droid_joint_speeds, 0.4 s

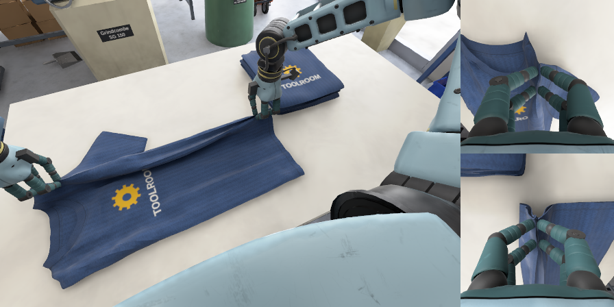R joints -47 137 25 105 -63 55 35, 464 -287 83, -1 -1 -100, -100 0 1, 1, tips 19 -11 129, 19 7 128, -19 9 129, -19 -8 129. L joints 98 64 -107 103 -88 80 38, 468 307 82, -1 0 -100, 100 0 -1, 1, tips 19 11 129, 19 -6 128, -19 -8 129, -19 8 129. Torso joints 678. Base. Camera 116 -27 542, 47 -21 -86, -40 -92 0

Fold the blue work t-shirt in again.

[0.31, -0.15, -0.07, 0.25, 0.02, 0.20, 0.04, 1.00, 0.000, 0.000, 0.000, 0.000, 0.000, 0.000, 0.000, 0.000, 0.000, 0.000, 0.000, 0.000, 0.12, 0.19, 0.07, 0.26, 0.08, 0.21, 0.07, 1.00, 0.000, 0.000, 0.000, 0.000, 0.000, 0.000, 0.000, 0.000, 0.000, 0.000, 0.000, 0.000, 0.000, 0.000, 0.000, 0.000]
